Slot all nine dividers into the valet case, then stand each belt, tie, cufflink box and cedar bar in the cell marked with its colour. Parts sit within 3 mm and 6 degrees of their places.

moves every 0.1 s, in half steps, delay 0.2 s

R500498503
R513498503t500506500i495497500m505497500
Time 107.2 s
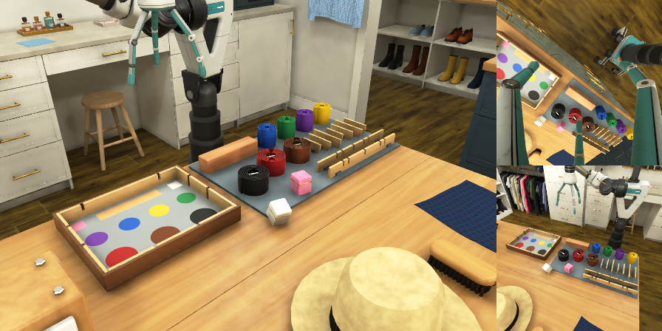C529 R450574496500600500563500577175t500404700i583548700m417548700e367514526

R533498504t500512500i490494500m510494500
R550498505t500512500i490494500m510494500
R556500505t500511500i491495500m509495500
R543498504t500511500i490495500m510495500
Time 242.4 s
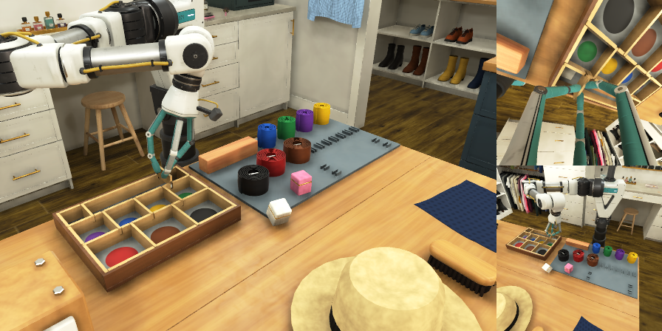C529 R452622458471595490431471433009t500498697i512510700m488510701e387556448

R504504498498500499500
R500504503489500491500
R495504509483500486500
R494506511
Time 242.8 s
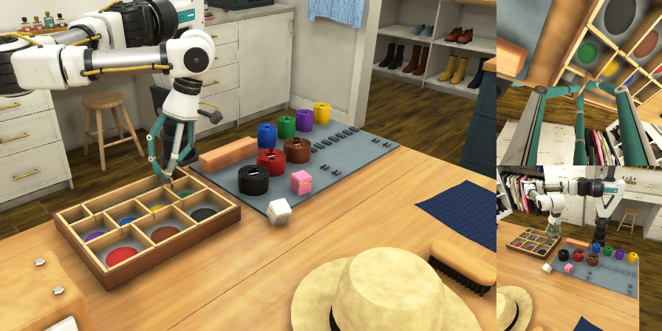C529 R453624458471595489431471433009t500498697i512510700m488510701e387556447

R495508509494500492500
R499510504
R499512504
R499510504
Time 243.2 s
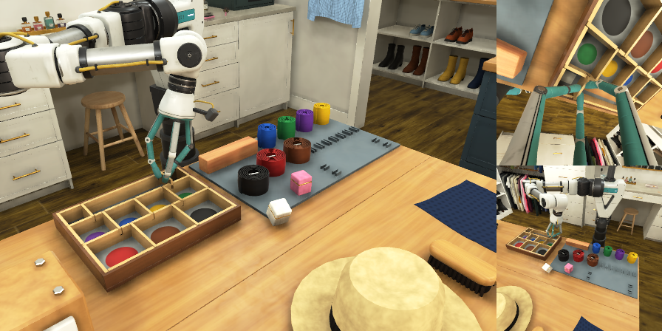C529 R452625458477596482429471435009t500498697i512510700m488510701e383556449

R499510504
hold
hold
Rt500505498i499497499m501497499
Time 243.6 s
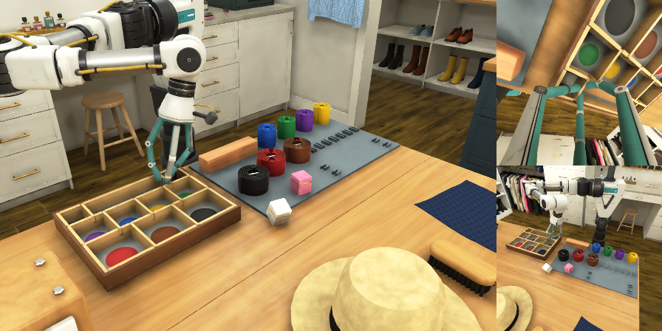C529 R452627458478596482429472435009t500498697i512510700m488510700e383556449

Rt500502500i500499500m500499500
R500498503t500499500i501500500m500499500
R499496502m499499500
Rt500499500i502500500m498500500
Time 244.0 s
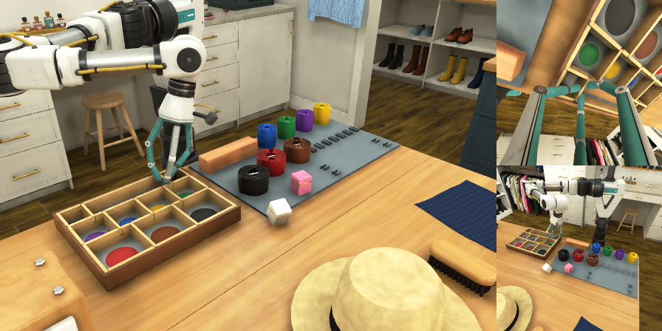C529 R452628458478596482429472435011t500498698i512512701m488512701e383556449

R500490503t500498500i503500500m497500500
R502472504t500495500i505501500m495501500
R507452504t500483501i509502499m490503499
R532436503501502498500t500480501i512504499m486505499e527484489
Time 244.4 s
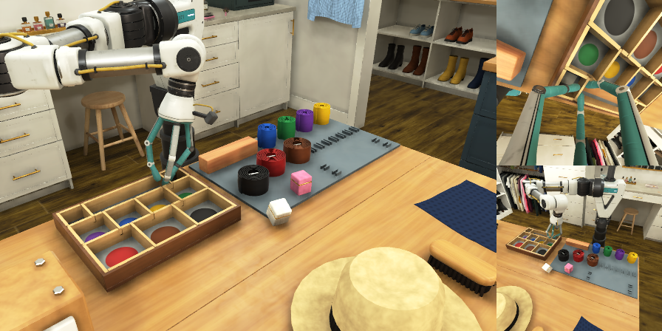C529 R452627458478596482429472435015t500495698i514512701m486512701e383556449

R561432498503506497500t500479501i513506499m486506499e551478479
R593442497504510493500t500486501m491504500
R613458495506512489500i504502500m498501500
R623476495507512488500
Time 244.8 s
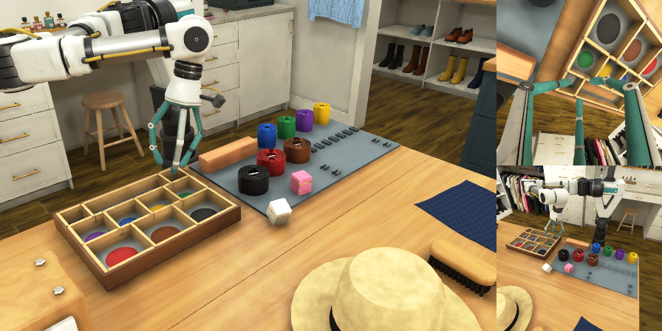C529 R457618458479596483428473436047t500474699i527516700m472517700e388554447

R626488495507512488500i499499500
R626494495506512487500
R626496495506512487500
R626496495506512484500e585494497
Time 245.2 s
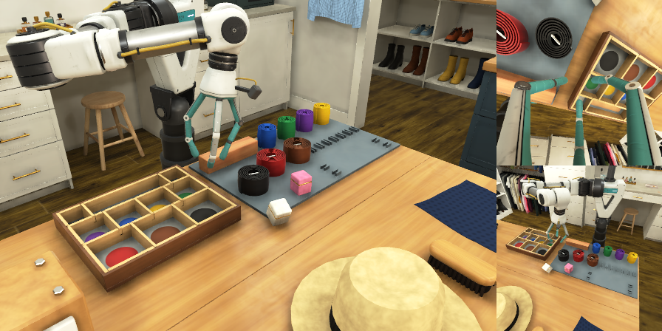C529 R482613457484598490421481441057t500466700i530518700m470518700e406551443

R625498496507512485500e582496501
R626498495507512485500e584496505
R623500495506514487500
R620506495504512485500
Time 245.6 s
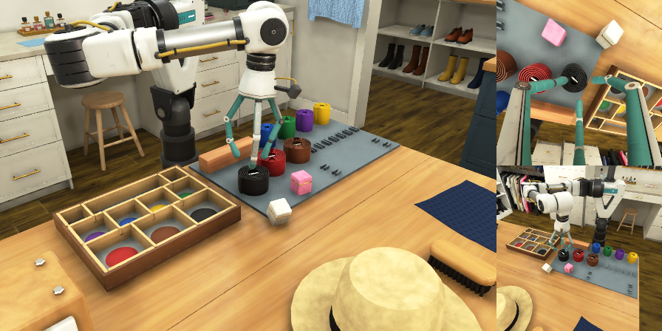C529 R502612456491599495416489446056t500466700i530517700m470518700e423550443

R609512497503510487500
R582520498503506490500
R550528499
R522522502
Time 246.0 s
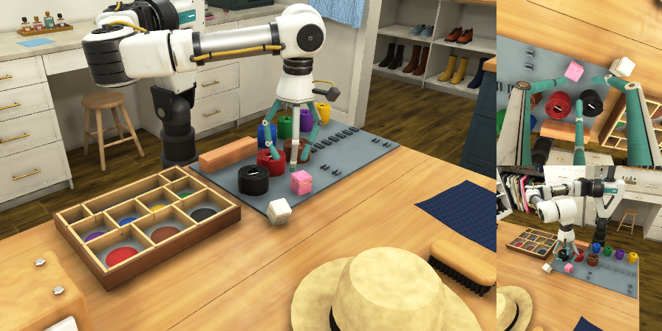C529 R527614456498600500412498453056t500466700i530517700m470518700e438551445

R506510502
hold
hold
hold
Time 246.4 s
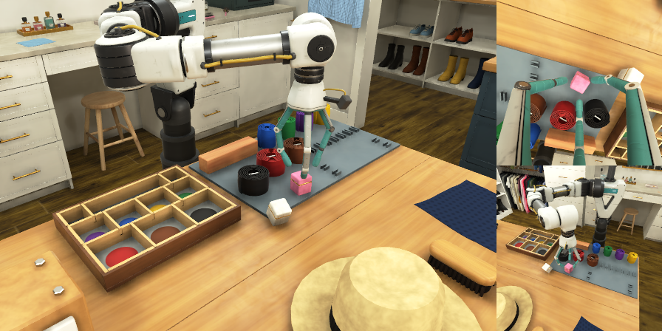C529 R531618456500600500411500453056t500466700i530517700m470518700e443553446

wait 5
R499498502
hold
hold
R497510503
R496522505
R496530505
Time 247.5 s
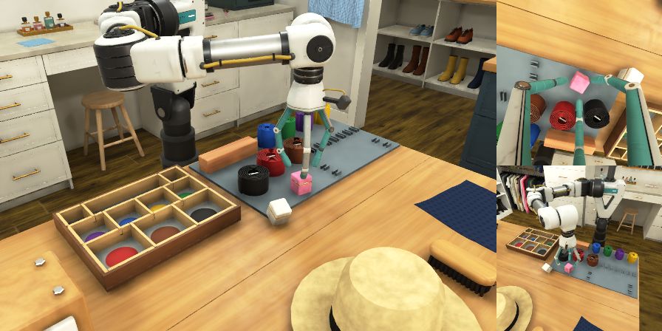C529 R531618455500600500412500453056t500466700i530517700m470518700e443553446

R499528504
R500518503
hold
hold
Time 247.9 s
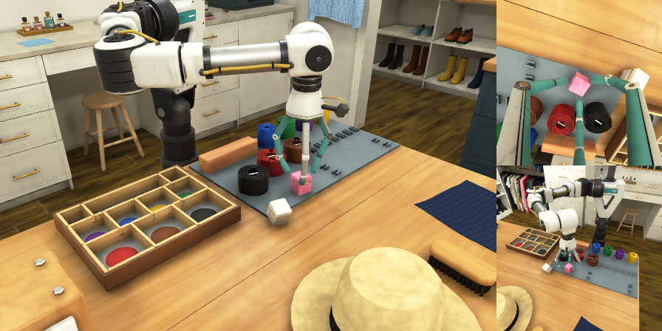C529 R531622456500600500412500453056t500466700i530517700m470518700e442555446

hold
Rt500503500i498498500m503498500
Rt500509500i493496500m508495500
Rt500507500i494497500m506496500
Rt500505499i493496499m506496499
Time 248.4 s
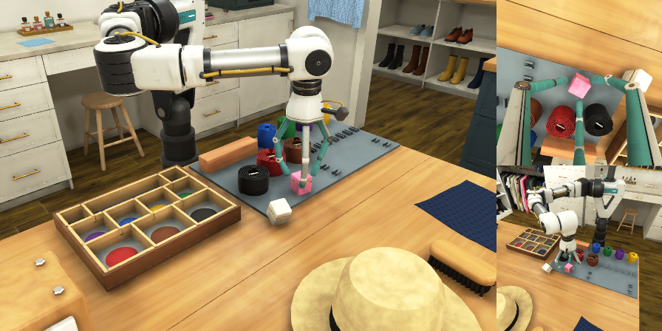C529 R531624455500600500412500453056t500466700i530517700m470518700e442555446

Rt500502500i498499500m502499500
Rm503499500
Rt500505499i493496498m508496498
Rt500507498i490494497m511494497
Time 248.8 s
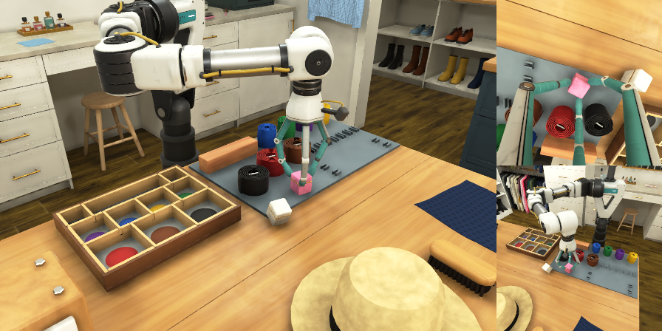C529 R531624455500600500412500453041t500474699i524513699m476513700e442555446

Ri490495497
Rt500507498i489495497m511495497
hold
Rt500506499
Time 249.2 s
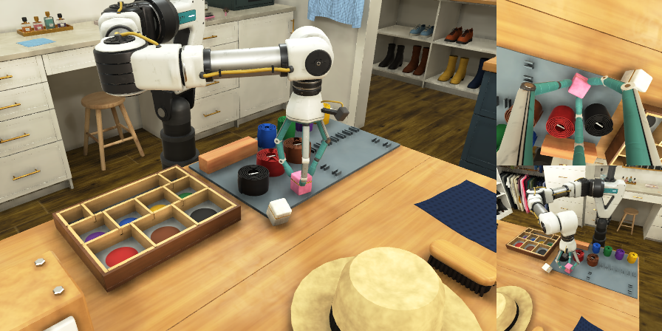C529 R531624455500600500412500453037t500477699i523512699m478512699e442555446

hold
hold
R497474503
R493450502
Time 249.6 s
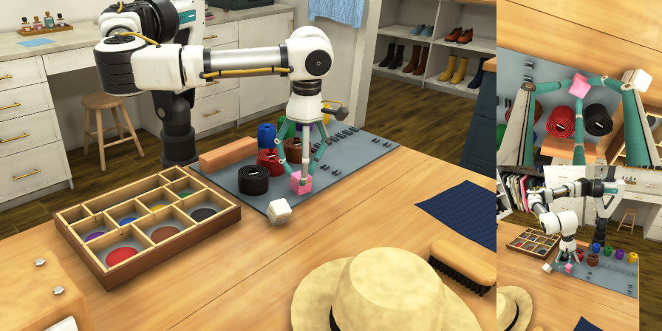C529 R531624455500600500412500453037t500477699i523513699m478512699e442555446

R474424497
R451414491
R420422481500496500500i488496498
R397440474500494500500
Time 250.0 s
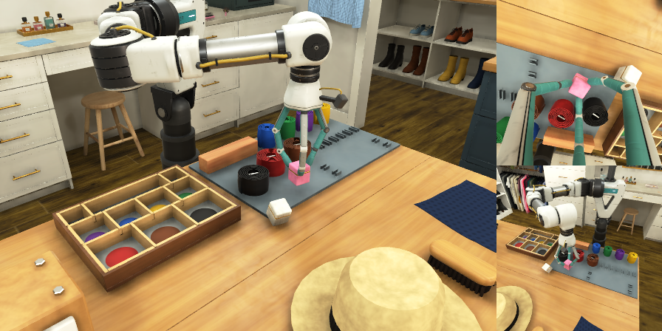C529 R528615455500600500411500453037t500478699i523513699m478512699e441553445

R381464472502492501500
R375480469502492501500e377502495
R372490470502492501500e377504502
R372494470502492501500
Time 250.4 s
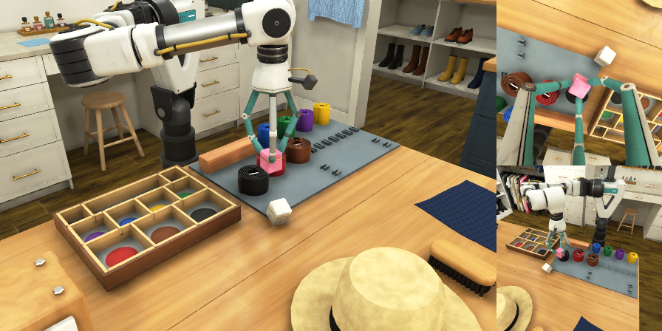C529 R510606450501600500413501450037t500478699i523513700m478512699e425550443

R374496471502492501500m512496497
R375498469502492501500
R375496469502492501500
R372496470502492501500
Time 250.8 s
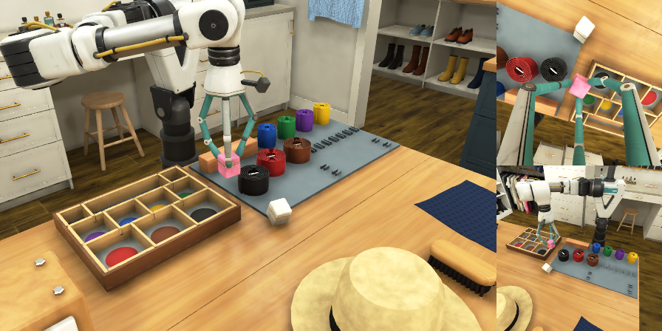C529 R487605443501600501416501446037t500478699i523513700m478512699e402551444

R372496470502492501500
R372498470502492501500
R375498469502492501500
R374498471500492500500
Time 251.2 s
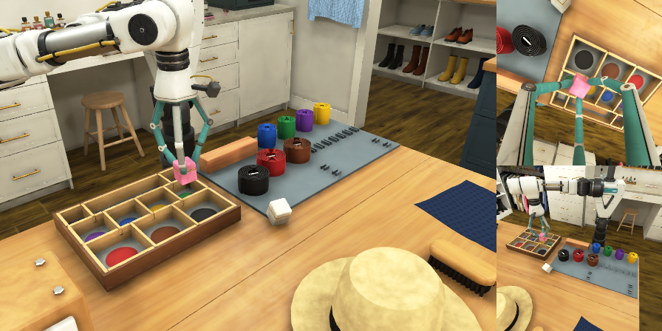C529 R464605437501600502419502442037t500478699i523513700m478512699e381553450

R373496468500494500500e408516559
R372496470500494500500e416518561
R373500468502492501500e425520560
R376506471502492501500e431510562
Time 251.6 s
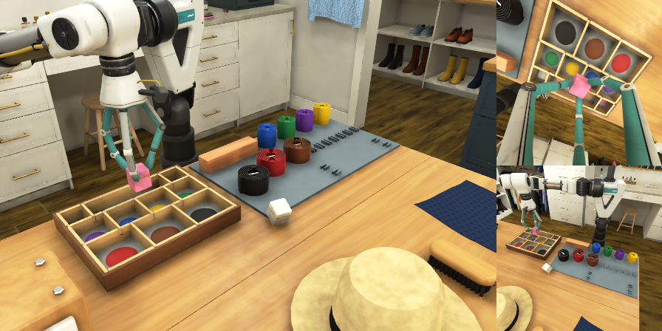C529 R441605430501600503421503438037t500478699i523513700m478512699e363556459

R381514472502494501500t500504499i488496496m512497497e435488563
R391522475500496500500e442478561
R423532483499496502500
R455538492
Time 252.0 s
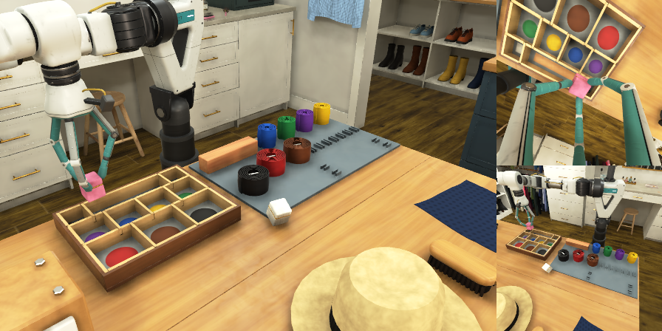C529 R419607424501600504424504435037t500478699i523513699m478513699e350557470

R484530497
hold
R500502503
hold
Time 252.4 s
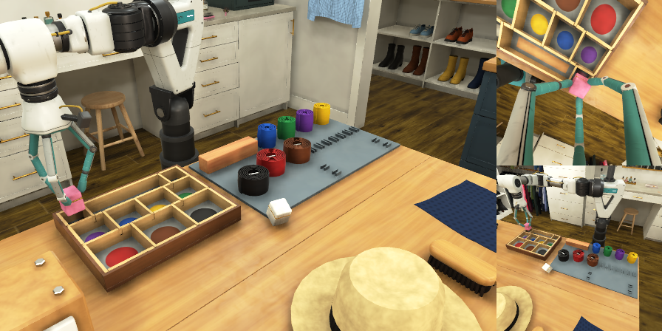C529 R411613422501600504425503434037t500478699i523513699m478513699e344555477

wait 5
Rt500503499i488497497
R503496503
hold
hold
hold
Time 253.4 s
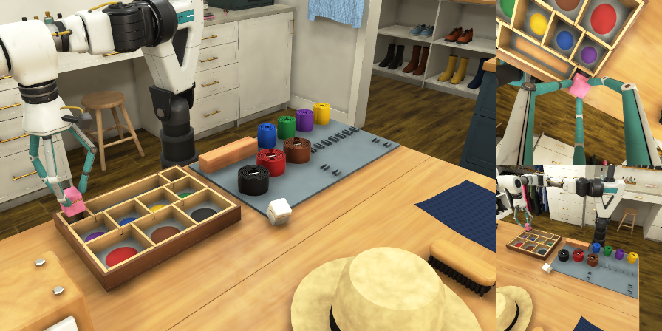C529 R412614422500600504425503434037t500478699i523513699m478513699e344555477

R502504504497500500500
R506512505495500503500i487497497
R506524505
R505530504496500505500
R502534504t500503500
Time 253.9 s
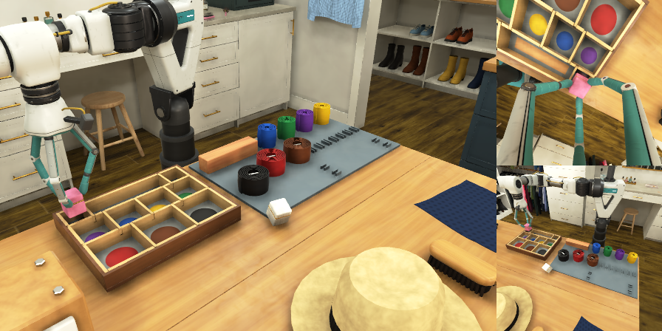C529 R412615422500600502425501434037t500478699i523513699m478513699e344555477

R500532503
R499524502498500499500
R499516502
R499508504
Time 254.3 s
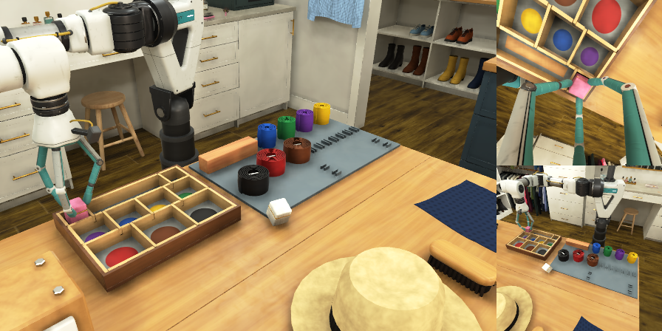C529 R412621422498600501425499434037t500478699i523513699m478513699e344555477

hold
hold
hold
R500498503t500501500i494498499m506498499
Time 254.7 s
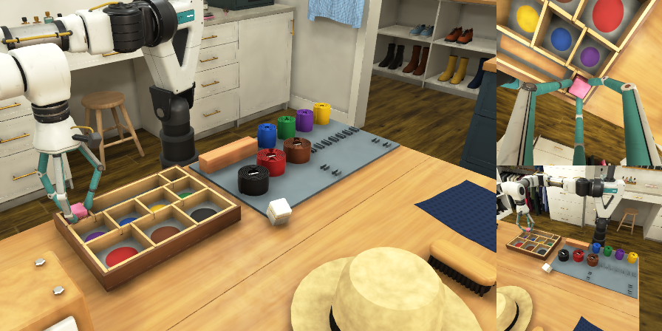C529 R412624422498600500425499434037t500478699i523513699m478513700e343555477

R500500503t500499500i500500501m500500501
R500498503i501501500m499501500
Rt500498500i502501500
R500496503t500498500i502501500m499501499
R500492503t500497500i502502500m498502500
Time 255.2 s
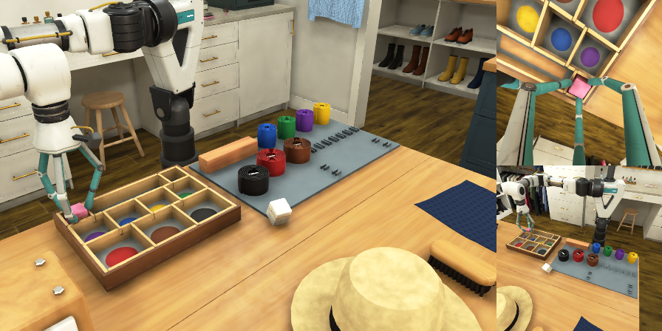C529 R412624422498600500425499434039t500476699i524514700m476513700e343555477

R500472503t500491500i508505500m493504500
R506454502i506503500m495503500e508506491
R537448502503502503500t500494500i503501500
R574456501506504502500i499499500
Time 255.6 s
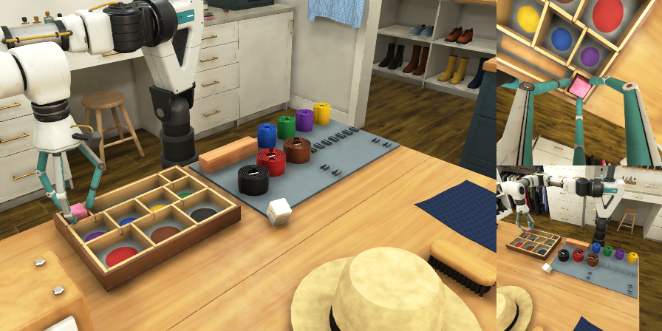C529 R412622422498600500425499434048t500472699i527516699m473515700e343554477

R609470499509508505500
R627484501511510506500
R632492500512512507500
R634496501512512507500
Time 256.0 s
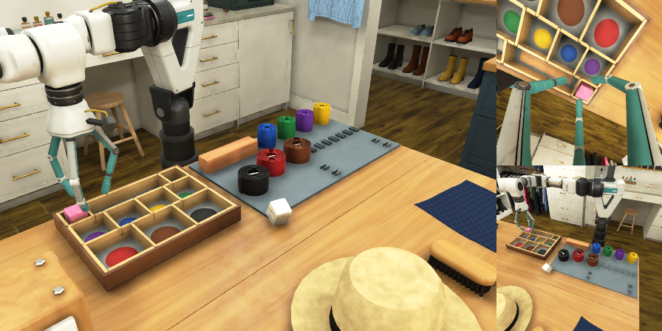C529 R423615422497600503424500435056t500466699i530517699m470517700e352555469

R634498501512512507500
R632498503511510506500
R632496503511510506500
R631496502511510506500e632502453
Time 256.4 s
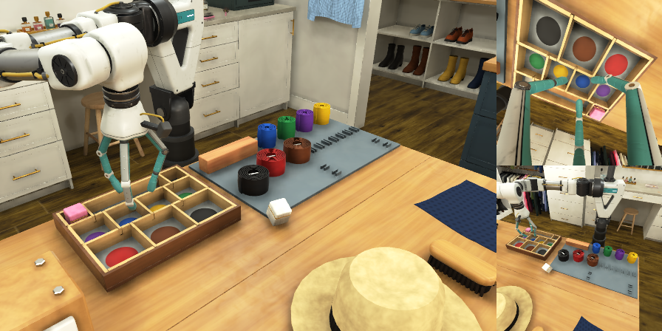C529 R447614423493599512419501441056t500466699i530517699m470517700e373555453

R632498500511512506500
R632498500509512508500
R632498503511512506500
R632498503511510506500
